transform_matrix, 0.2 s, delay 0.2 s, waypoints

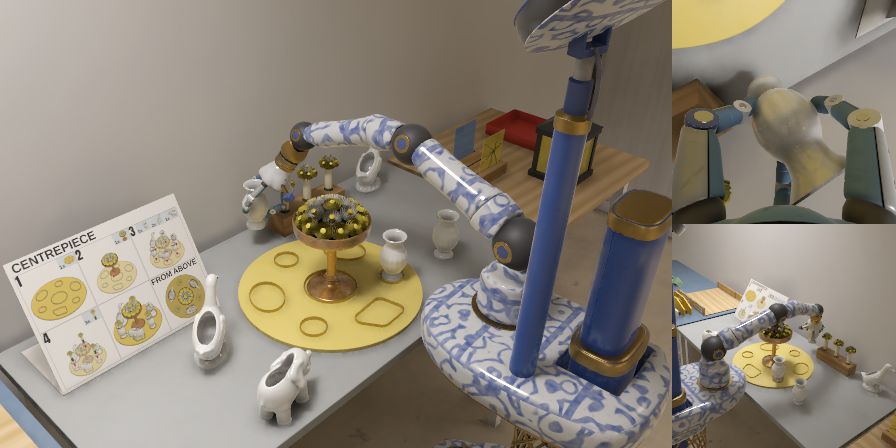R 797 73 124, 41 35 -84, 65 54 54, 63, tips 0 -39 147, 36 21 146, -33 18 146. Base. Camera -475 1195 1130, 56 -64 -53, -75 -66 1
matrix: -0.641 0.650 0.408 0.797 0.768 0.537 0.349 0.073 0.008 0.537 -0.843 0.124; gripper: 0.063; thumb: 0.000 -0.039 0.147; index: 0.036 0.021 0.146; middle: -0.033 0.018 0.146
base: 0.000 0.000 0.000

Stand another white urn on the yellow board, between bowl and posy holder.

matrix: -0.867 0.421 0.267 0.741 0.499 0.729 0.469 0.076 0.003 0.540 -0.842 0.134; gripper: 0.048; thumb: 0.000 -0.031 0.145; index: 0.025 0.016 0.144; middle: -0.022 0.011 0.143
base: 0.000 0.000 -0.001
